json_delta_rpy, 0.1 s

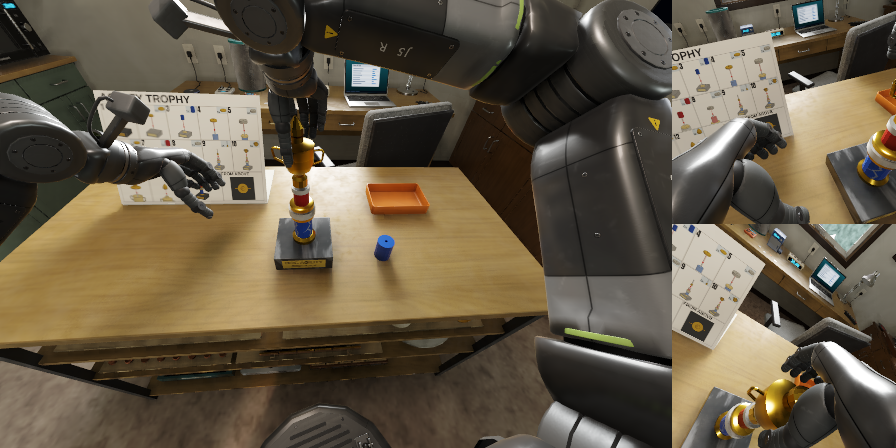R 530 -85 283, 3 -1 -100, 93 -37 3, 76, tips 15 2 124, 21 92 126, 4 94 125, -12 93 121, -28 94 107. L 553 78 185, -8 -47 -88, -98 17 0, 75, tips 15 -2 124, 21 -92 125, 4 -92 125, -12 -92 121, -28 -94 108. Base. Camera 155 -28 469, 65 -26 -71, -32 -95 5

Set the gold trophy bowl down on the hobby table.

{"right": {"position": {"x": -0.2, "y": 0.4, "z": -2.0}}}
